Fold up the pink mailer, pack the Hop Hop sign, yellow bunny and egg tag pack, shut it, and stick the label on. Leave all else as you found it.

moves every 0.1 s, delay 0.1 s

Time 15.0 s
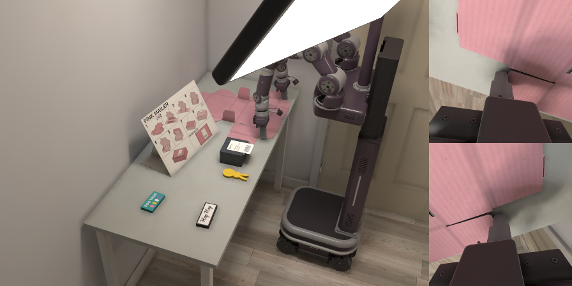C538 R602864828525597499545489589000e601741822 L564864733517596478531516594000e572742736

R500492495490489501500 L502493504507511493500
R499490494490493504500 L502491504510506495500
R498489492489499504500 L503488507512501495500
R497485490489502504500 L505484510512498495500
R495483485488502504500 L507483514513497494500
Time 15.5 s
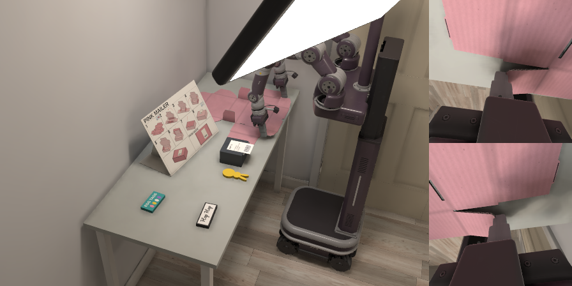C538 R602859826524596484535506593000e604736826 L565859735526596490542498591000e571737731

R493484478486502505500 L509484519515498493500
R490487472485502507500 L510488524516498493500
R488491470486502509500 L511493526517499495500
R487491472490502510500 L511492527517498499500
R489494470495502511500 L513493529513497504500
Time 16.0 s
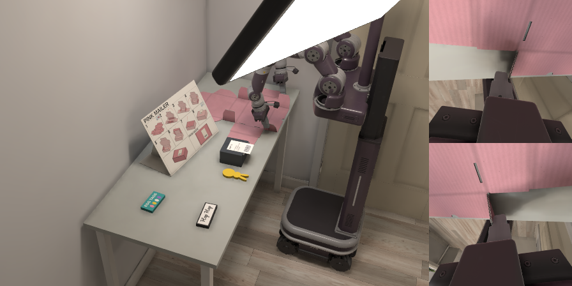C538 R596852814511592462537531588000e606732825 L569853747535592517537470588000e573734727

R490500470499503510500 L514498529509497506500
R491507472499503507500 L514506528506498504500
R490513476498501504500 L511513526505498502500
R492517482498500502500 L507517521
R494518487498500502500 L506518515503500500500
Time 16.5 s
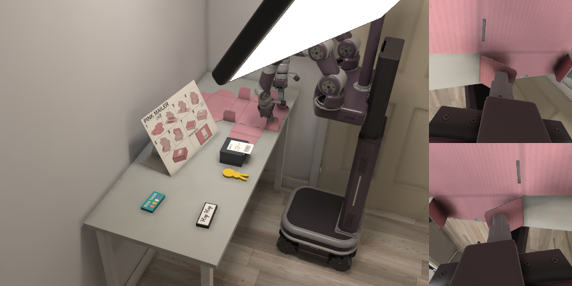C538 R591856800499591460535538586000e603736817 L576856761528591529535462585000e579738734

R497517491498501502500 L505517509
R499512494 L503513505502500500500
L502506502
R502492500501500500510 L501491498
R504471504504499498508 L501468494499500500500
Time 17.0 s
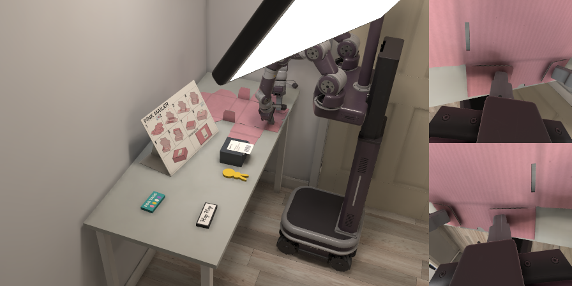C538 R590862796498591458535540584000e602740816 L577862765528591531535460584000e579742735

R506457507506496497507 L498454493499504502510
R508459507506489498500 L495455498501512505508
R508470507505481500515 L491467507504519508505
R507483507504475502500 L487483514507525511500
R506492507503471503512 L485493518510528513509
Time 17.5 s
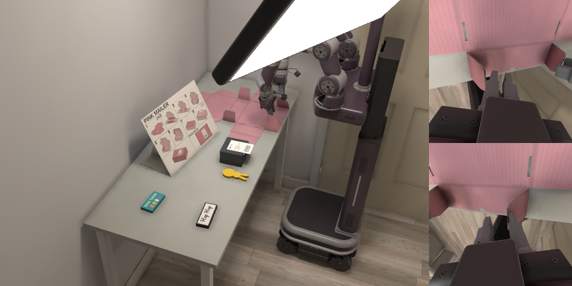C538 R593844800506594467517531593030e607722812 L574843765525592530556461573015e584726732

R505496507503469503500 L485497518511528513500
R505497507503469503513 L486497518510528514508
R506498507503469504500 L487497518510527514500
R506499507503470504512 L486497519511527514509
R505499507502470504500 L486497519511528514500
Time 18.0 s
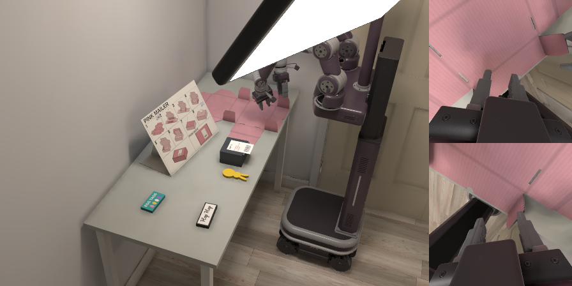C538 R595842804515596478461526588066e607720810 L566842776520591536592470526041e585730734

R504499507502470504512 L487499521510528514513
R504500506503470504500 L489503525510527514500
R504501506503470504513 L494510531510524512518
R504503507503470504500 L503521538508517508500
R503510506502476503500 L509528543506512506518
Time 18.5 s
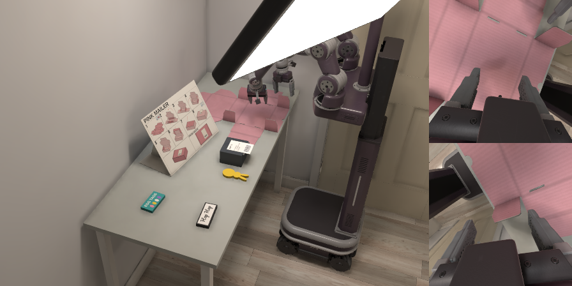C538 R597843808516598492417518553092e607719807 L560845790519588543596492474072e584742740

R502522503501487501500 L511531544505509505500
R501530501 L510529536504506504500
R501532500 L506524520
R501525499 L503517506
R501512498 L501511500
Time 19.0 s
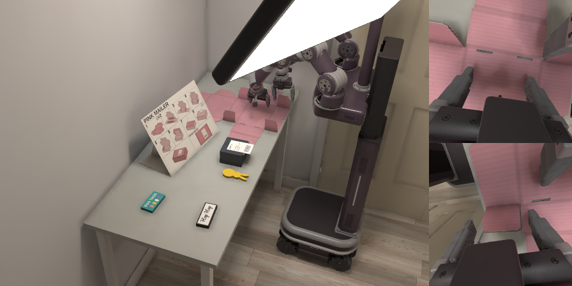C538 R598855810516599495409517537092e602730808 L564859807520587545592500461090e585756748

L501508498
L500506499
L501505499
L501502500500500500500
hold
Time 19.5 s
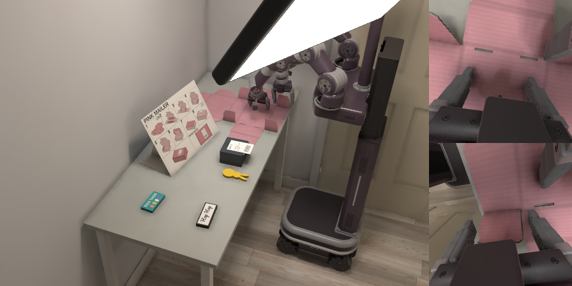C538 R598858810516599496409516538092e600733808 L565864808519587546592500462090e584760749

hold
hold
hold
R501498499
hold
hold
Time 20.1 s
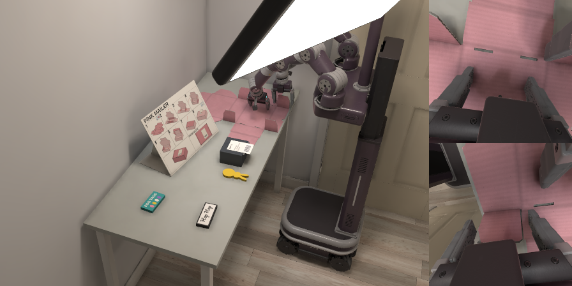C538 R598858809515599496409516538092e601733808 L565864808520587546592499461090e584760749

hold
R495493503500499501488 L501503499
R489487506 L501505499
R486485506500500501500
R483486506501500503500
R480487507502500506500
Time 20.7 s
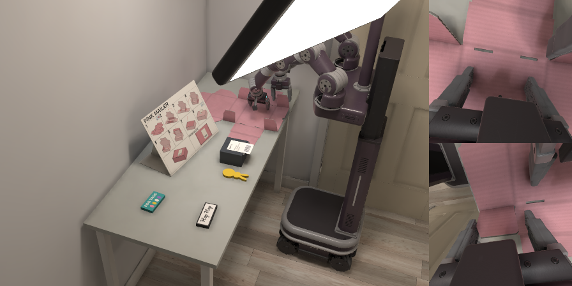C538 R594853811514599495409515537081e602728809 L565864808520586546592499462090e584761749

R479487508502500507500
R477488509503500508500 L502505499
R476490510503500509500
R476494509502500508500
R475498509
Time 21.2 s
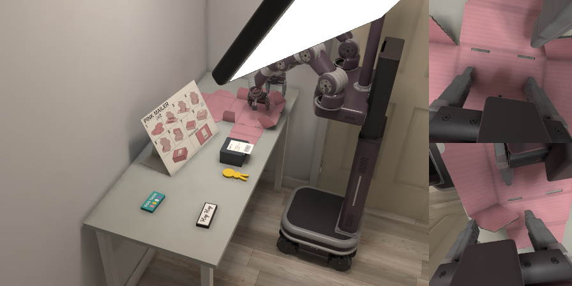C538 R585847815505600499407505538081e604724809 L564864808520586546592499462090e584761749

R476504509
R477508509 L502501498500500501487
R479513509 L502483490
R483516507 L500462481500500501477
R493514503 L501450477
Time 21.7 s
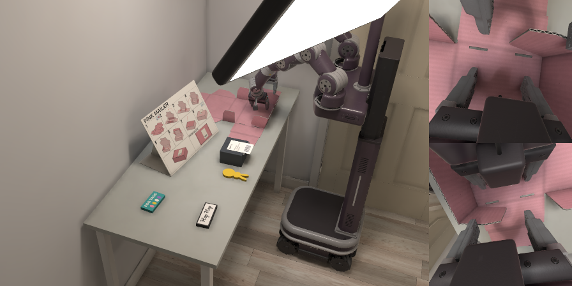C538 R572847820503600499407503538079e601729811 L564859805519586546592500462064e585752746

R501511500502500503500 L506452476500500500488
L519465477
Re500505499 L533481480499500499490e518472488
L539496484
L538507490
